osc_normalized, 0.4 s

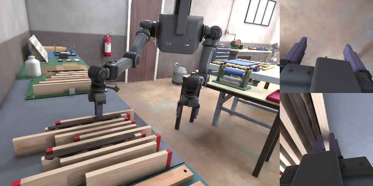R 653 -428 84, 0 0 -100, -85 -52 0, 17. L 460 53 26, 0 0 -100, 0 -100 0, 94. Base. Camera 1372 -202 489, -93 -4 -35, -7 99 7

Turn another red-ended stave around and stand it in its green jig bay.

[-0.001, -0.216, 0.354, 0.001, 0.000, -0.021, 1.00, 0.000, 0.000, 0.000, 0.000, 0.000, 0.000, -1.00, 0.000, 0.000, 0.000]
